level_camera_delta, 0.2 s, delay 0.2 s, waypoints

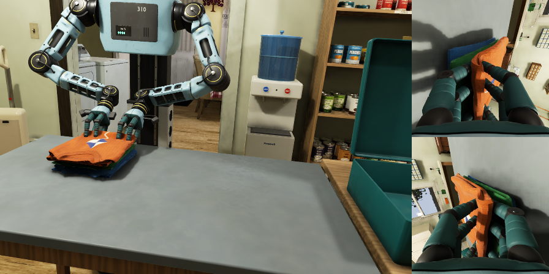R -390 353 1053, -6 50 -86, 7 87 49, 1, tips 18 -5 131, 19 13 132, -19 9 132, -19 -9 131. L -269 353 1037, -17 50 -85, -6 -87 -50, 1, tips 18 5 131, 19 -12 132, -19 -10 132, -19 8 132. Base. Camera 413, 2 30 95, 100 -6 0

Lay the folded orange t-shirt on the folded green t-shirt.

R500501502500500499499t500531479i500455465m500458465r500542465 L501501501500500499499t500470479i500545465m500544464r500458464 B500500500
